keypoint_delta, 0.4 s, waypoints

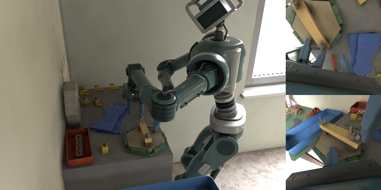R 44 677 1040, -38 54 -75, -89 -1 45, 0. L -40 622 1091, 0 100 0, -88 0 48, 46. Base. Camera 716, -1 44 90, 100 1 0

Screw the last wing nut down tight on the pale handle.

R499504499501504503501504503 L529501477493499499504499501
